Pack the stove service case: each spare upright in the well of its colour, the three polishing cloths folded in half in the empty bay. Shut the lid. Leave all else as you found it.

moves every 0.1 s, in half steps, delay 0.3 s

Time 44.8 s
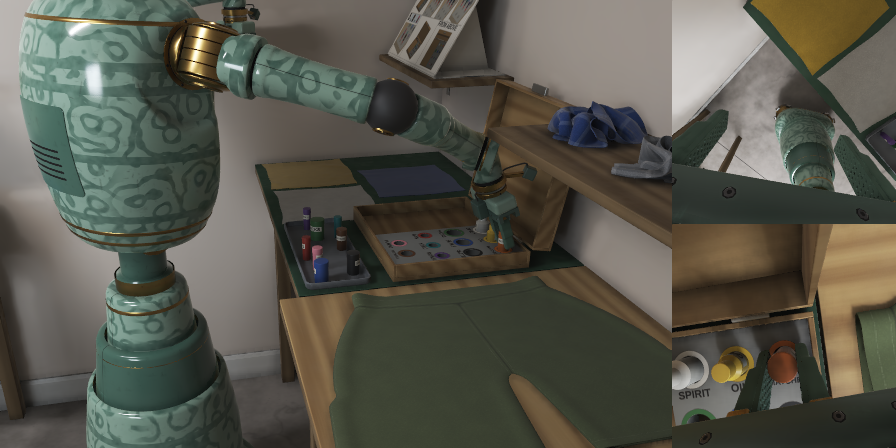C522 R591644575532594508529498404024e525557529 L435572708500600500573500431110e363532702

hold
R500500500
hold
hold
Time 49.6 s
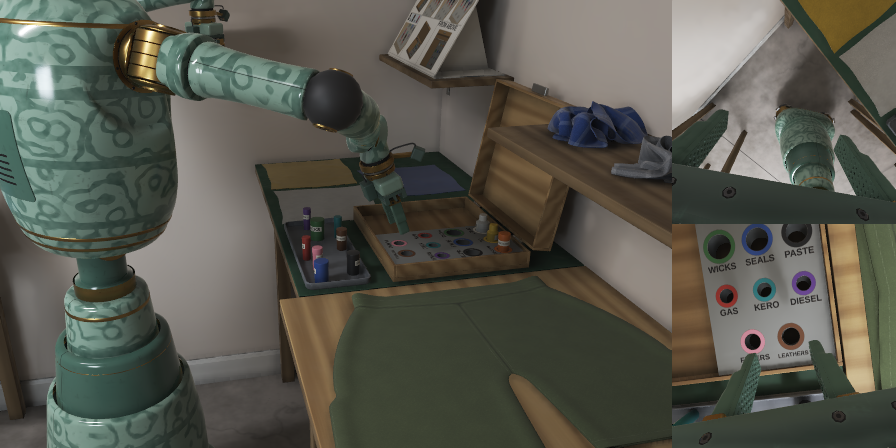C522 R534632572532594508529498404051e501549503 L415572702500600500573500431110e343532696

R483500493
R466502485
R453504480
R445504479
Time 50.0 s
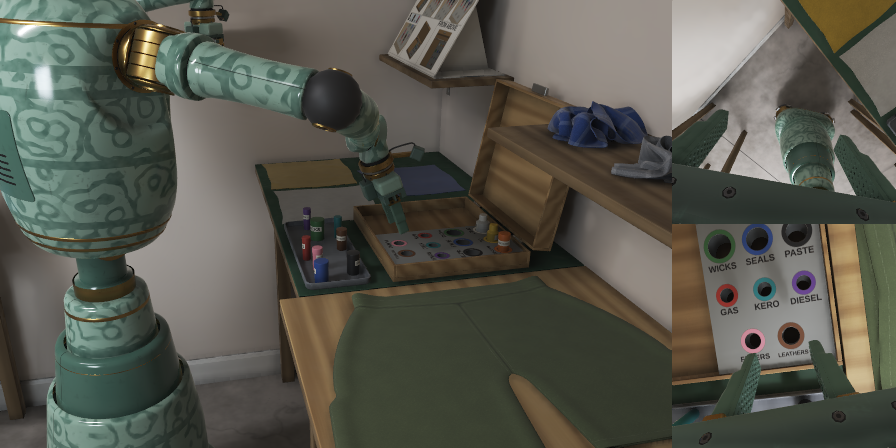C522 R534632572532594508529498404049e501549503 L414572702500600500573500431110e343532696

R439504478
R436508475500502498497
R443516479
R454528483
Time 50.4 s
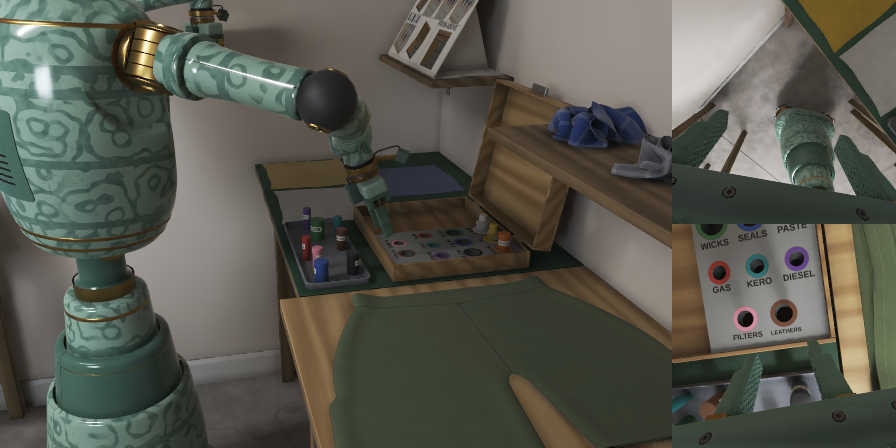C522 R523633568532594508529498404048e498548497 L414572701500600500573500431110e343532696

R472536488
R483540495
R492538498
R496534499
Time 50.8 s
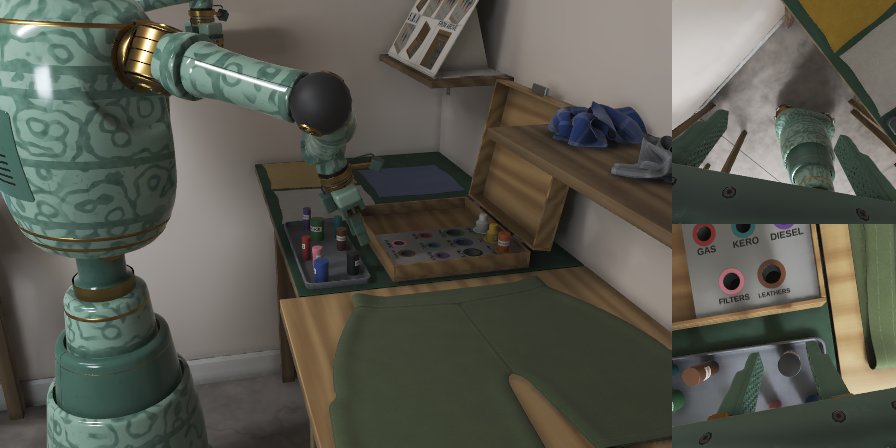C522 R513636564534594508528498404045e497549495 L414572701500600500573500431110e343532696

R500528500
R500520498
R500510500
hold
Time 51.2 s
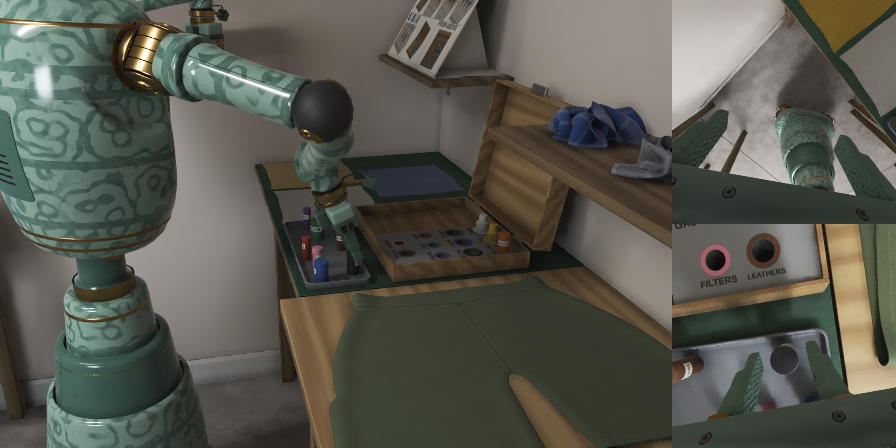C522 R510645563533594508528498404045e498553498 L414572701500600500573500431110e343532696

hold
hold
R500500500500500500497
hold
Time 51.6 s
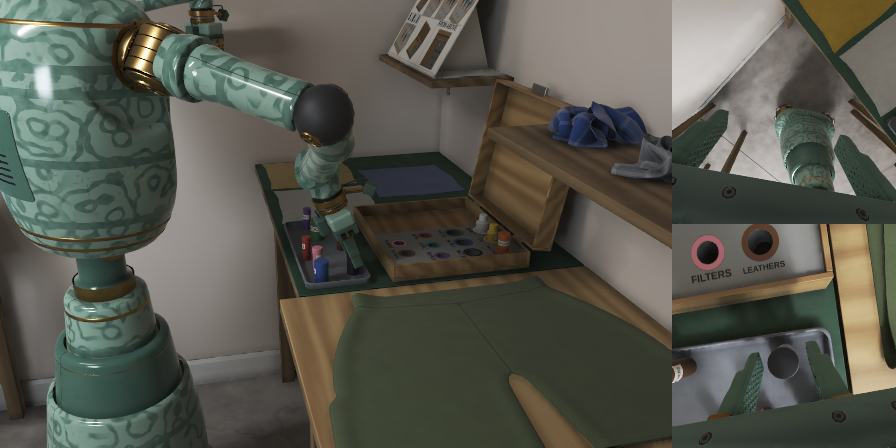C522 R511647563533594508528498404045e498554499 L414572702500600500573500431110e343532696

R500498500500500500497
hold
R498498498500500500497
hold
R500500500500500500497
